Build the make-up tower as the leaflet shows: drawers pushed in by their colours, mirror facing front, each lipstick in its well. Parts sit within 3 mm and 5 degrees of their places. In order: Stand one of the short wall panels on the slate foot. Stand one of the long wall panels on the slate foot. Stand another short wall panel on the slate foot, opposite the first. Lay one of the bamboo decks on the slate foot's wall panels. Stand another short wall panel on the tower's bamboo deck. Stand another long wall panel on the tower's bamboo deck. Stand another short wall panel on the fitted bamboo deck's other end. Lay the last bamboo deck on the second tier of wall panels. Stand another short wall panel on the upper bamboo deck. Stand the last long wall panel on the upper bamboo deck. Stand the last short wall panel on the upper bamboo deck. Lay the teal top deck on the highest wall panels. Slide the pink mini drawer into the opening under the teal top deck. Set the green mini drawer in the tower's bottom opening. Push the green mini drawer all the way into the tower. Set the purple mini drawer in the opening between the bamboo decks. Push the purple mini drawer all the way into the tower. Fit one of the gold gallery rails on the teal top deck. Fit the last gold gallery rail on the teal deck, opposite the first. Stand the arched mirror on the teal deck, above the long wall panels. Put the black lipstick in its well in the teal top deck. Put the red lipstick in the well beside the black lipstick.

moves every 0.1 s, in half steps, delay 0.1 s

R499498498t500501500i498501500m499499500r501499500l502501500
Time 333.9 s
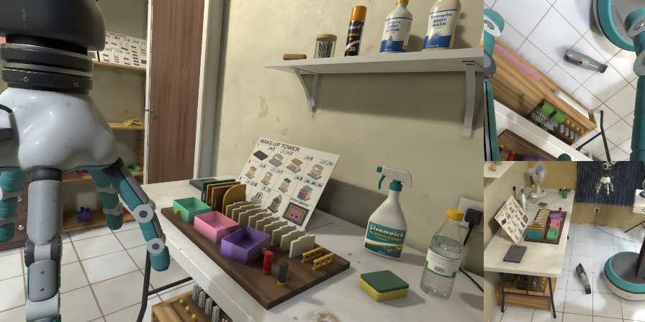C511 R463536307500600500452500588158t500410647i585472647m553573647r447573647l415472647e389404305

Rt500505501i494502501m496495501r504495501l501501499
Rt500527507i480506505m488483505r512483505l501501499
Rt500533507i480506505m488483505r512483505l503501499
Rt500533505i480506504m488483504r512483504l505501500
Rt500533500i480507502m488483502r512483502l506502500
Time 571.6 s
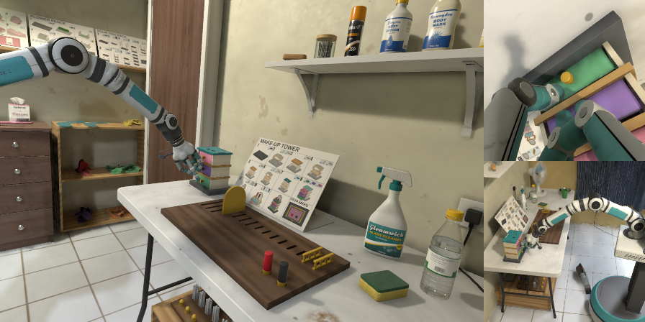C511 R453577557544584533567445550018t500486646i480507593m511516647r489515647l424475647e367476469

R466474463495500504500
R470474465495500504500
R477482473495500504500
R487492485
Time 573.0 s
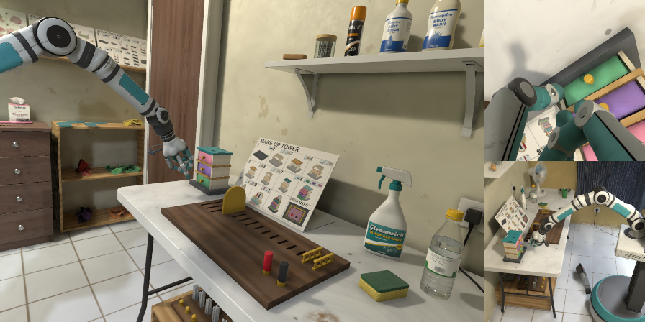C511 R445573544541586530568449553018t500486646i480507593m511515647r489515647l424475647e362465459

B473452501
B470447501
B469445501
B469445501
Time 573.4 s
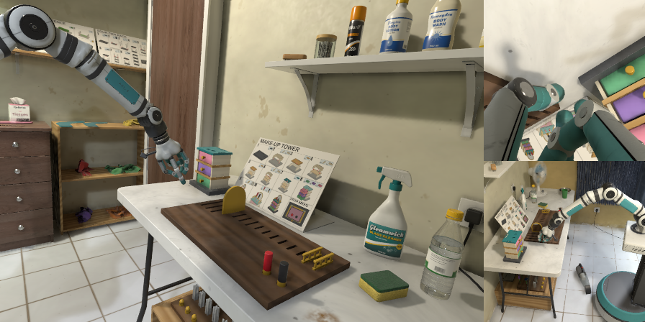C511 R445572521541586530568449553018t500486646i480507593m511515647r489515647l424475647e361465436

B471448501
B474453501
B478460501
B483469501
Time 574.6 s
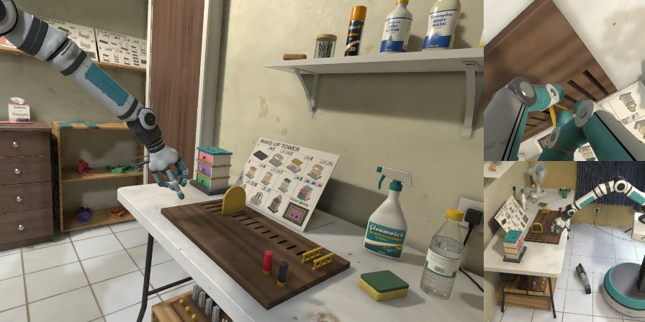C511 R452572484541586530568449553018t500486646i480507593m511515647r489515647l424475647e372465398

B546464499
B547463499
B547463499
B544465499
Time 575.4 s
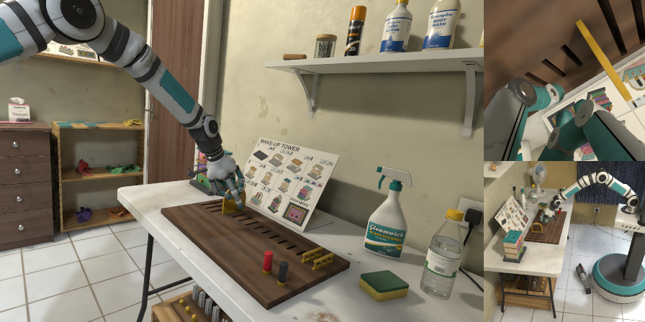C511 R502572475541586530568449553018t500486646i480507593m511515647r489515647l424475647e418465390

B506495500
hold
hold
hold
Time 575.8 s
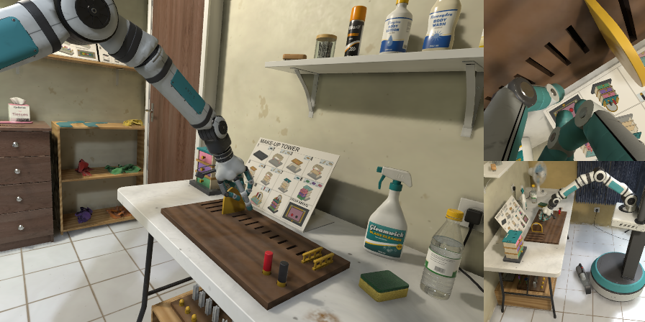C511 R507572474541586530568449553018t500486646i480507593m511515647r489515647l424475647e423465389

hold
hold
hold
hold
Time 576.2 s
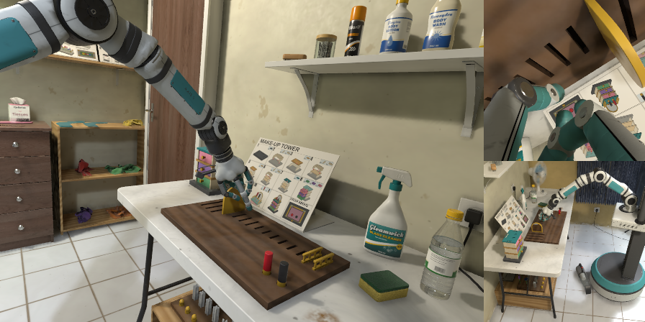C511 R507572474541586530568449553018t500486646i480507593m511515647r489515647l424475647e423465389

R513498484493488498500
R528498468483474496500
R546498450476462494500
R563498435474454494500
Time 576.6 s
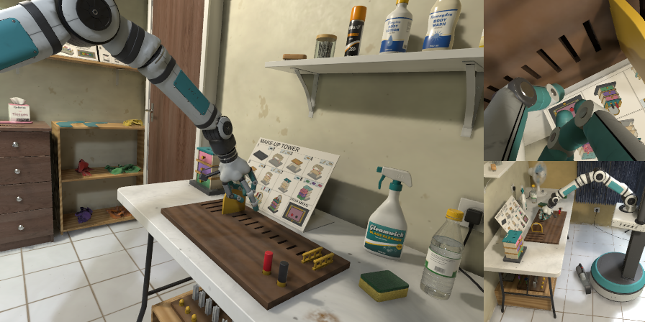C511 R510572471540587529562452562018t500486646i480507593m511515647r489515647l424475647e425466388

R575500422474450494500
R580502415475446492500
R585502411478444493500
R588504409479442494500
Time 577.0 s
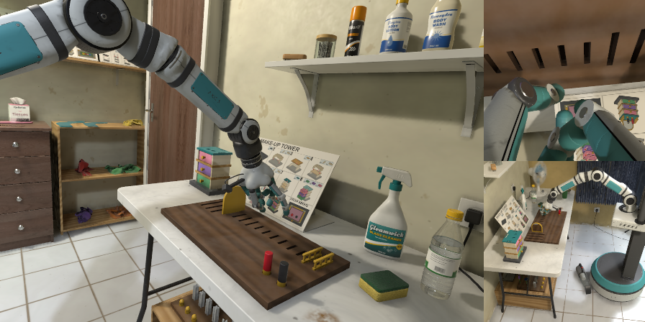C511 R528573453534591525527466590018t500486646i480507593m511515647r489515647l424475647e434469382

R588508409482442492500
R588512409487440490500
R583514410488438489500
R580518412491438487500
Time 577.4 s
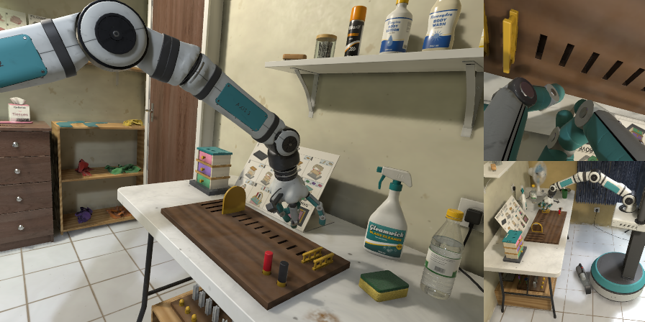C511 R547575433527592527483477596017t500486646i480507593m511515647r489515647l424475647e445477373

R571522423494440484500
R560526435497444484500
R542526453497456487500
R525524471499470490500
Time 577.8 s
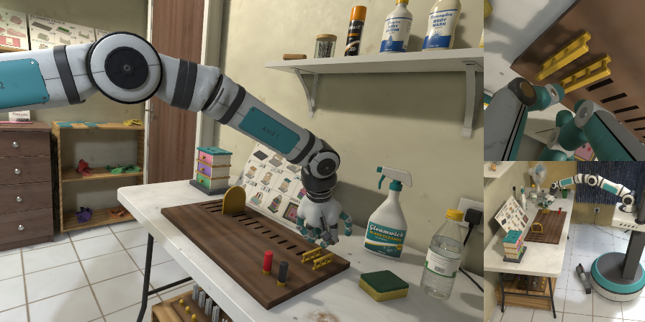C511 R561581418524591534443485581017t500486646i480507593m511515647r489515647l424475647e455489364

R512514487500484494500
R503504495
hold
hold
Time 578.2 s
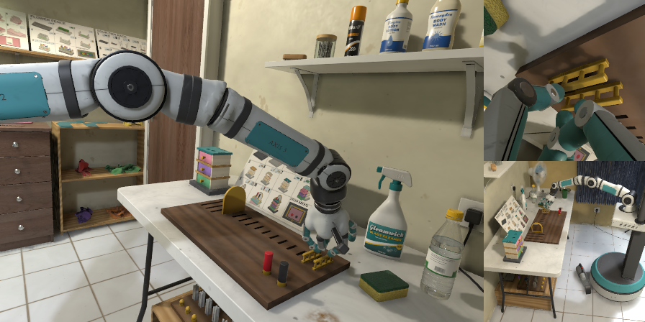C511 R564584416523590536434487574017t500486646i480507593m511515647r489515647l424475647e457496362

R497508497
R497520497
R497524497
R499520498
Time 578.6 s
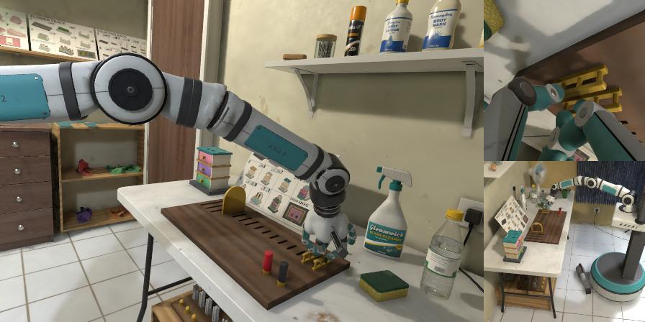C511 R564587415523590536434487574017t500486646i480507593m511515647r489515647l424475647e458497362

R499512498
R499504498
hold
hold
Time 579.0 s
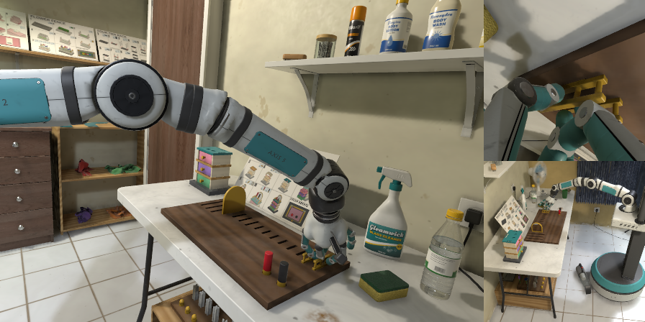C511 R564590415523590536434487574017t500486646i480507593m511515647r489515647l424475647e458499362

hold
Rt500504500m498497500r502497500
hold
hold
Rt500501500m498497500r502497500
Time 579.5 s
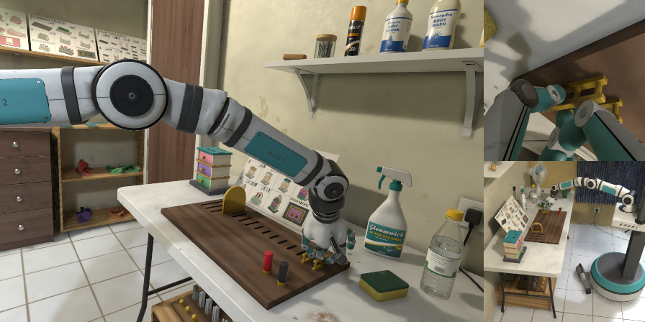C511 R564590415523590536434487574013t500489646i480507593m510513647r491513647l424475647e458499362

Rm498497500r502497500
Rt500501500
Rm498497500r502497500
Rt500503499r502497499
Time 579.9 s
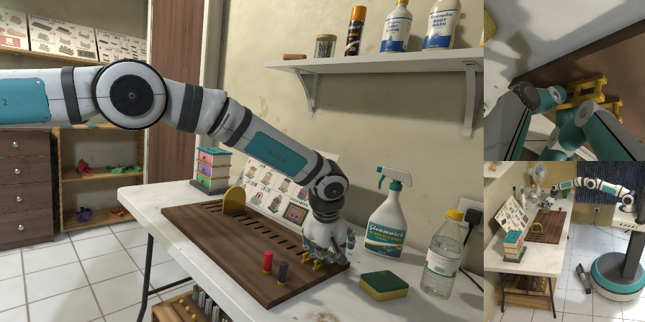C511 R564589415523590536434487574010t500489647i480507593m508511647r492511648l424475647e458499362

Rt500503499m498497500r502496499
Rm497496498
Rt500503499
Rt500504498
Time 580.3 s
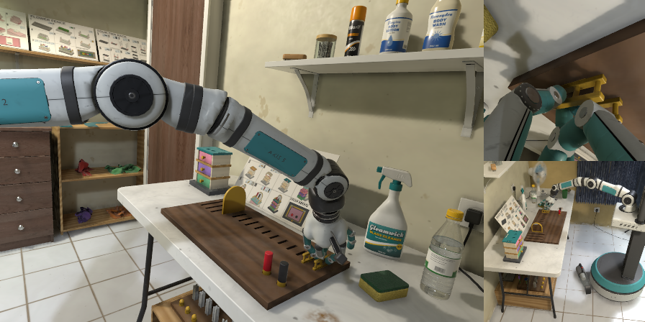C511 R564589415523590536434487574008t500489648i480507593m507510648r492510648l424475647e458499362

R499498498
R499488498
R499474498
R497456500502500499500
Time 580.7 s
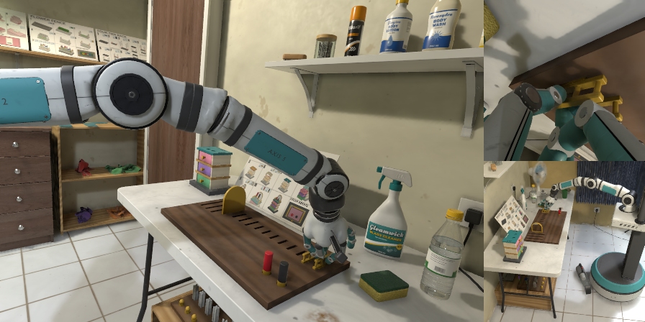C511 R564588415523590536434487574008t500489647i480507593m507510648r492510648l424475647e458498362

R496444498502500496500
R497424497502500496500
R499410498502500496500
R499410498502500493500
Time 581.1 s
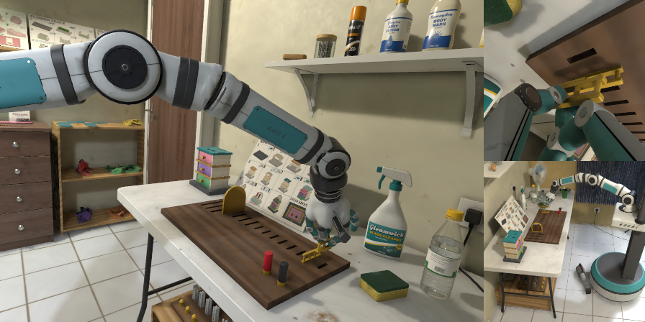C511 R564574415525589537434488574008t500489647i480507593m507510648r492510648l424475647e456489361

R496418498502500493500
R496436498502500496500
R499454498500500497500
R499476498
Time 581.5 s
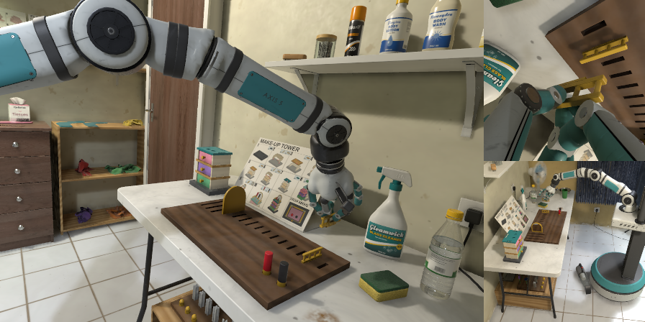C511 R564559415529588538434490574008t500489647i480507593m507510648r492510648l424475647e452479360

hold
R499498498
R499498498502500499500
hold
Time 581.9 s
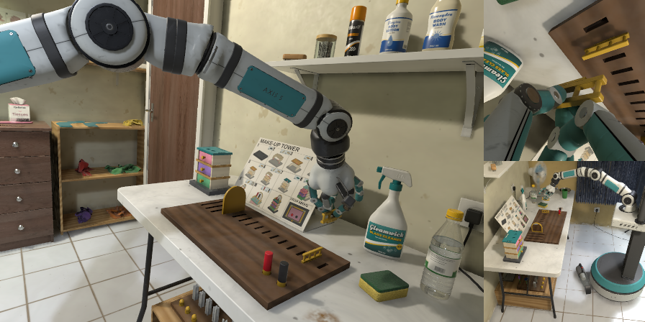C511 R564557415530588538434490574008t500489647i480507593m507510648r492510648l424475647e451477360

hold
hold
B497504500
B491510500
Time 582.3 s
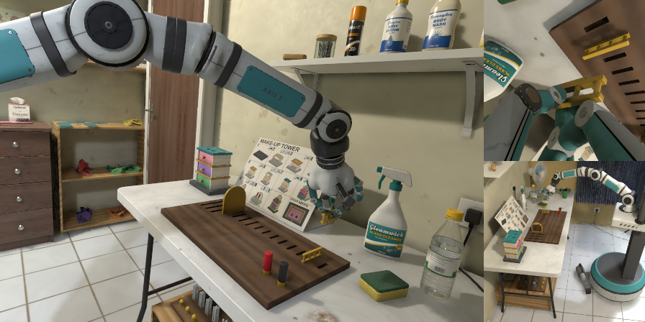C511 R564557415530587538434490574008t500489647i480507593m507510648r492510648l424475647e451477360

B484517499
B478524499
B472530499
B467535499
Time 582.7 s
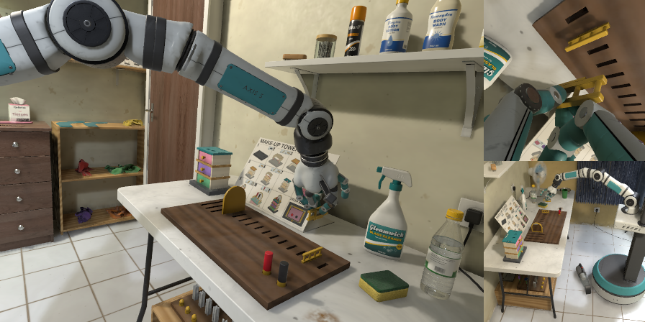C511 R553557418530587539434490574008t500489647i480507593m507510648r492510648l424475647e442477362

B464539499
B461542499
B459545498
B457546498
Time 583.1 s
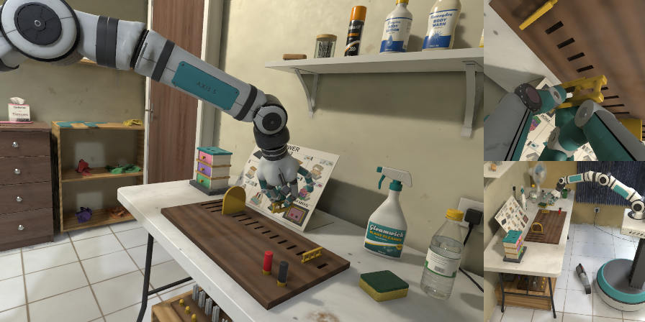C511 R531557426530587538434490575008t500489647i480507593m507510648r492510648l424475647e421477369

B457546499
B458545499
B461543499
B464539499
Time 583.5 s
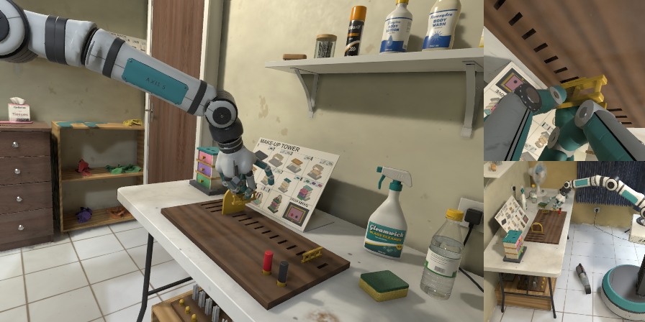C511 R506557434530587538434490575008t500489647i480507593m507510648r492510648l424475647e395477378

B467535499
B472530499
B478524499
B484518499
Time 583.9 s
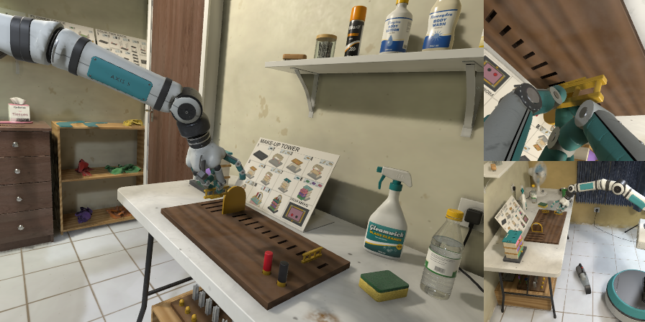C511 R487557440531587538435490575008t500489647i480507593m507510648r492510648l424475647e376477385

B490511499
B496505500
B504505500
B512512500
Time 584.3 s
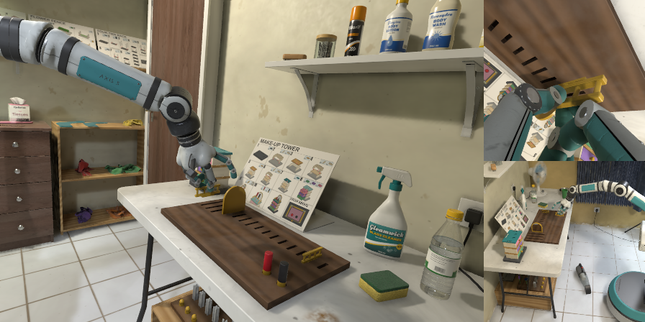C511 R482557441531587538435490575008t500489647i480507593m507510648r492510648l424475647e369477387

B520521501
B527529501
B533536501
B538541501
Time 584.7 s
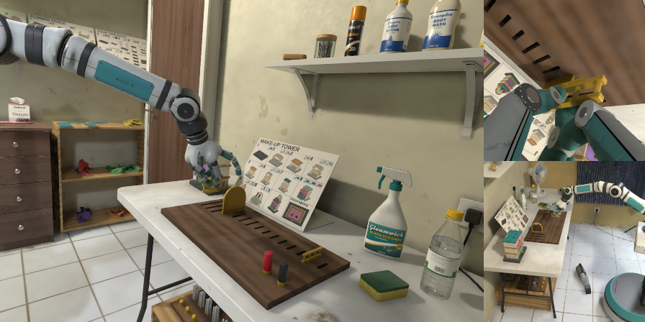C511 R486557455530587538435490575008t500489647i480507593m507510648r492510648l424475647e372478398

B542544502
B544547502
B545548501
B545548501
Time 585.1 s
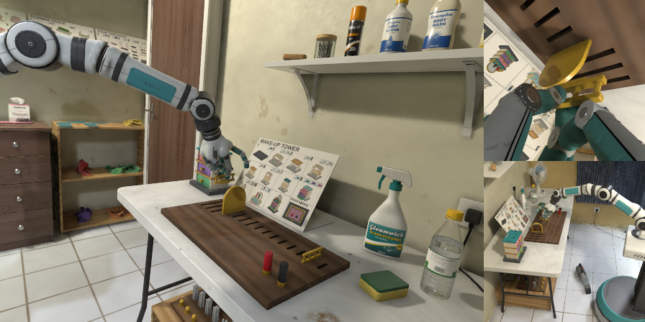C511 R493557482530587538434490575008t500489647i480507593m507510648r492510648l424475647e379477424

B543546502
B539543501
B535537501
B529531501
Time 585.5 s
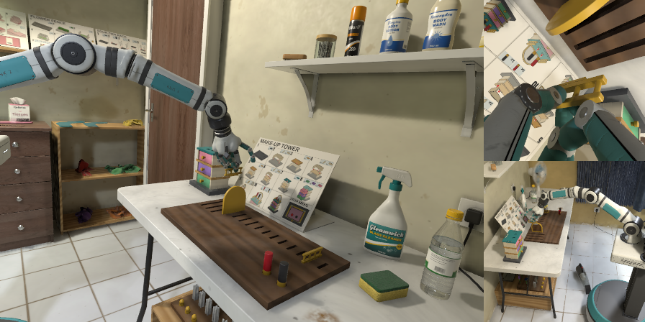C511 R499557509530587538434490575008t500489647i480507593m507510648r492510648l424475647e385477450

B523524501
B515517500
B507508500
hold
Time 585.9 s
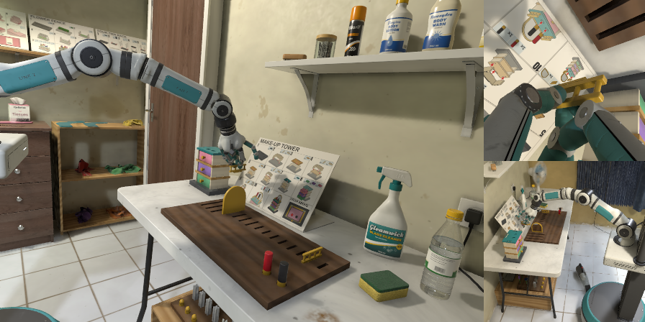C511 R502557521530587538434490574008t500489647i480507593m507510648r492510648l424475647e389477465

hold
hold
hold
hold
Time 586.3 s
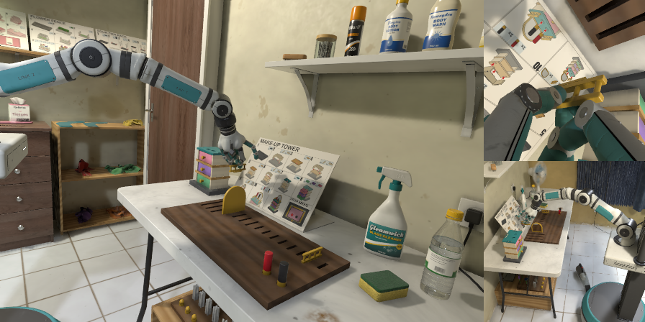C511 R502557521530587538434490574008t500489647i480507593m507510648r492510648l424475647e389477465

hold
hold
R487488519500500503500
R475476545500500506500
R464462568500500506500
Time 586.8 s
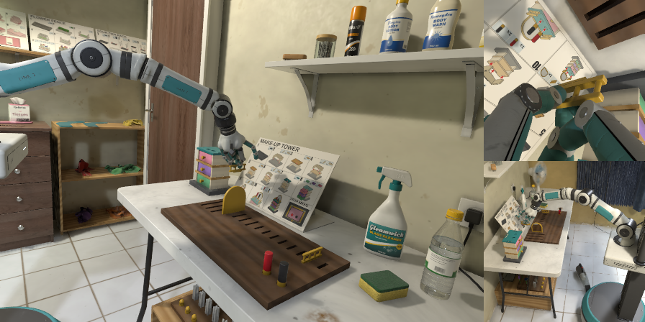C511 R502557522529588538434490574008t500489647i480507593m507510648r492510648l424475647e389477466

R459452581500500506500
R452446591500498506500
R452446594
R454452587500498503500
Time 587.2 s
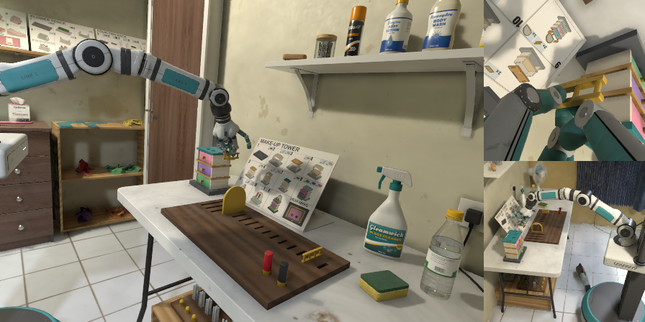C511 R493547540525589538434487574008t500489647i480507593m507510648r492510648l424475647e385475473

R459464575500500503500
R469486556498502504500
R480502535
R490506516500500503500
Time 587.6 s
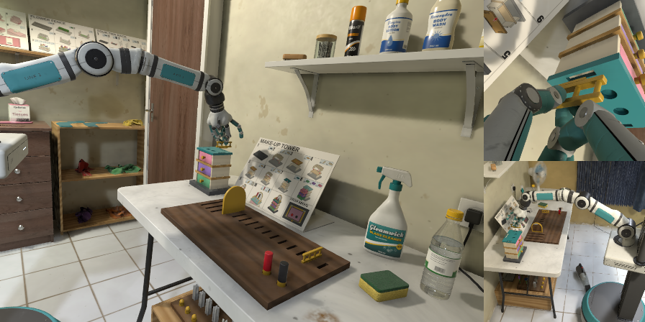C511 R484540557524590537435486575008t500489647i480507593m507510648r492510648l424475647e382477481

hold
hold
hold
hold
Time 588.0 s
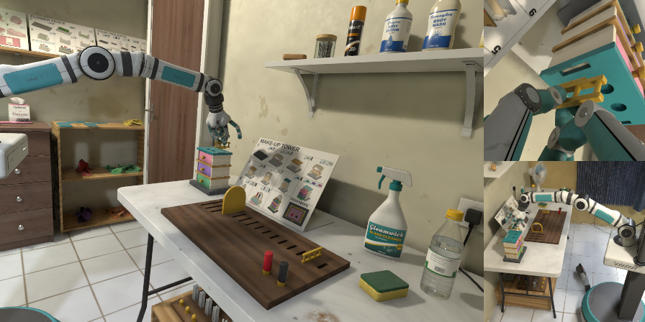C511 R483541559522590537435486575008t500489647i480507593m507510648r492510648l424475647e382478482

R499498496
hold
R499498496
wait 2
R497502497497502497500
R497506497496502493500
R497508497495502491500
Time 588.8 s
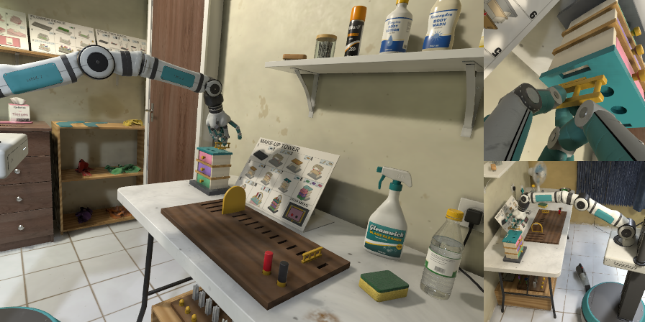C511 R483542559524590535435488575008t500489647i480507593m507510648r492510648l424475647e382478482

R499508496493502492500
R497510497495500494500
R499508496
R499506496
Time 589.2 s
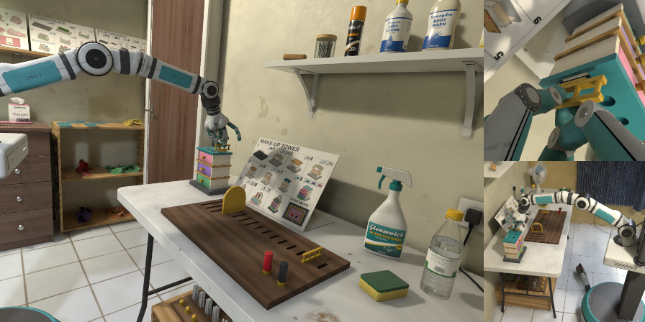C511 R483545559529590532435494576008t500489647i480507593m507510648r492510648l424475647e380476483

R500506497
R499506498
R497506497
hold
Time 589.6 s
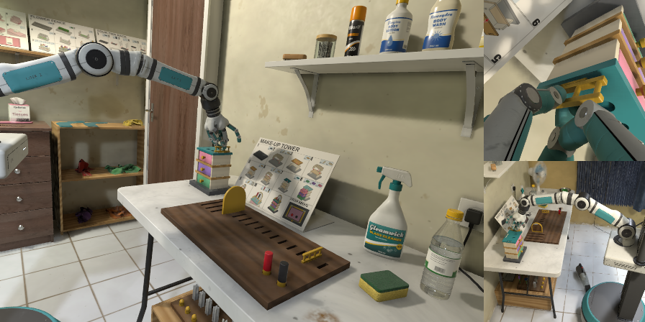C511 R483546559529590532435494576008t500489647i480507593m507510648r492510648l424475647e380476483

R499502496
hold
hold
hold
Rt500495500m502503500r498503500
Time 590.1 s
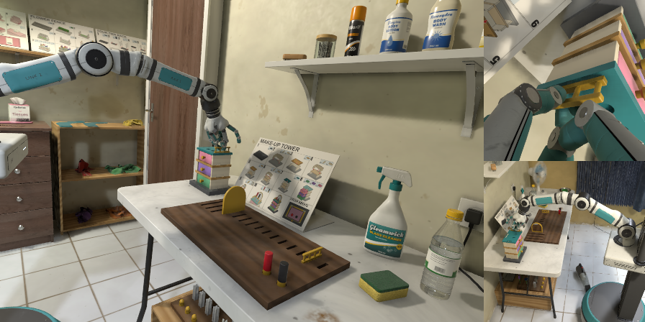C511 R483547559529590532435494576008t500489647i480507593m507510648r492510648l424475647e380476483

hold
hold
Rt500495500m502503500r498503500
Rt500498500m502503500r498503500
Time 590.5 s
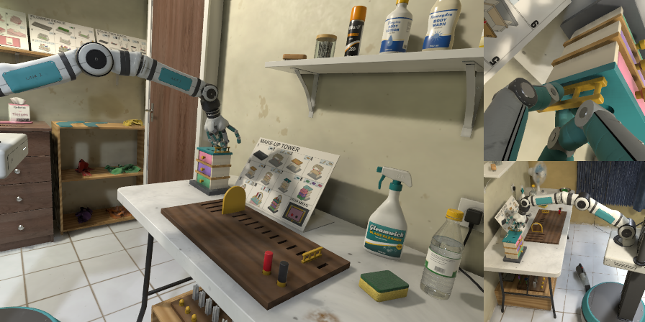C511 R483547559529590532435494576014t500485647i480507593m508512648r491512648l424475647e380476483

Rm502503500r498503500
Rm502503500r498503500
Rt500501499m502503500r498503500
Rm502502500
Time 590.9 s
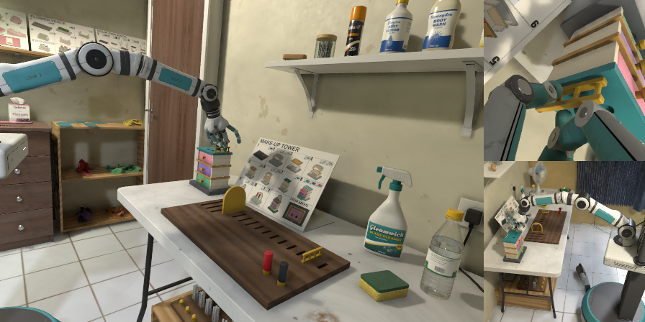C511 R483547559529590532435494576020t500483647i480507593m510515648r489515648l424475647e380476483

Rm501500499r500501499
hold
hold
R499488498501502502500
R499476498
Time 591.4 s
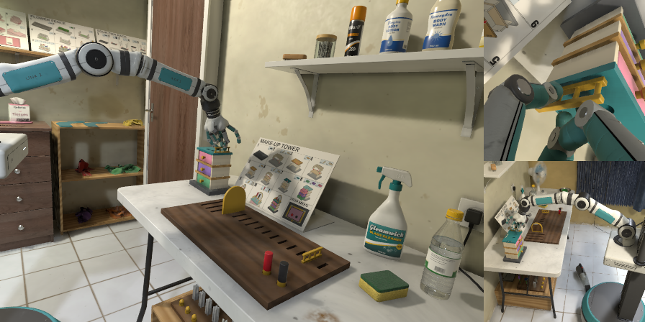C511 R483547559529590532435494576022t500484646i480507593m512516646r488516647l424475647e380476483

R499466498
R500460497502500499500
R500462497503500497500
R499468496
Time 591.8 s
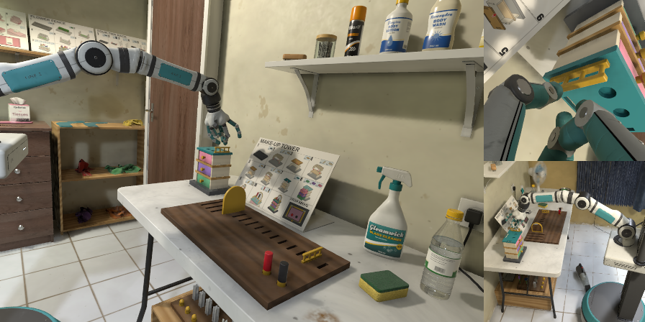C511 R483540559529590533436493576022t500484646i480507593m512516646r488516647l424475647e380475483

R497480497502500499500
hold
hold
hold
B498498500
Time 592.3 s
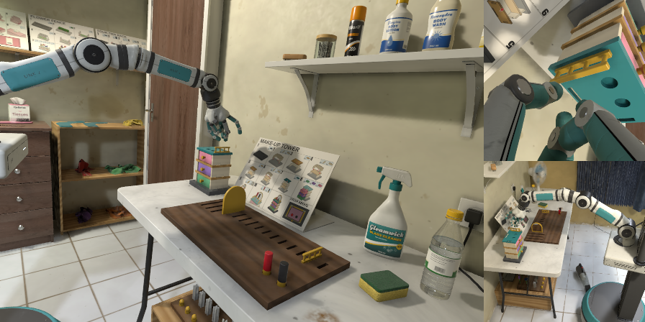C511 R483537559530589533436493576022t500484646i480507593m512516646r488517647l424475647e379473482

B493493500
B486484500
B479476501
B472469501
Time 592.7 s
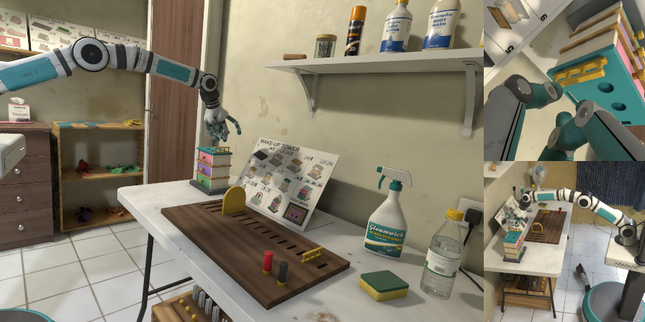C511 R482537555530590533436493576022t500484646i480507593m512516646r488517647l424475647e378472478

B466463501
B462458501
B459454501
B456451501
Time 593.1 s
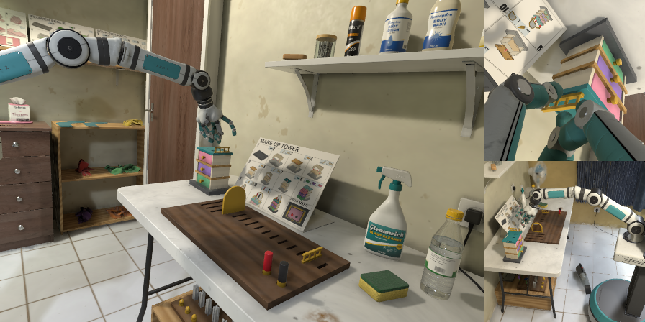C511 R478537538530589533436493576022t500484646i480507593m512516646r488517647l424475647e373472458

B455450501
B456451501
B458453501
B460456501
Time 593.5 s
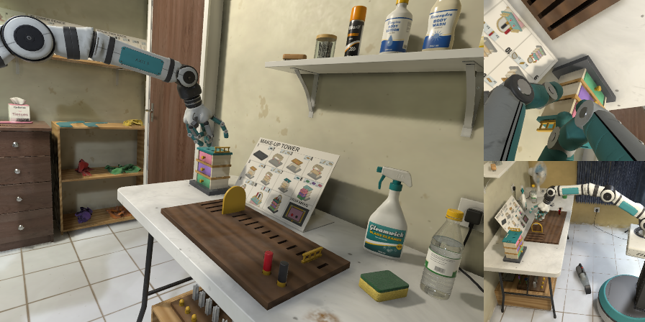C511 R470537507530589534435493576022t500484646i480507593m512516646r488517647l424475647e366473430

B464460501
B469465501
B475472501
B482480500
